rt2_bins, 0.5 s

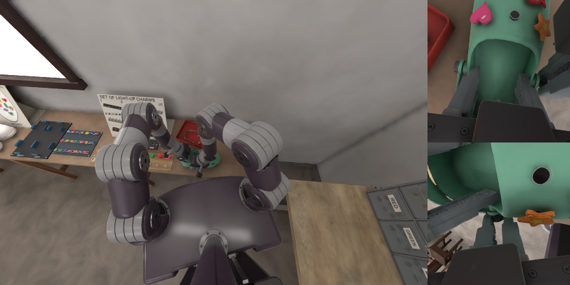R 312 40 69, 9 46 -88, -18 -86 -47, 14. L 381 40 68, -7 -42 -90, -98 18 0, 50. Base. Head -13 61. Camera 6 -14 893, 47 -11 -87, -23 -97 0

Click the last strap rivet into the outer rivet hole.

0 136 127 128 128 128 128 255 124 128 128 128 128 128 116 128 128 128 128 128
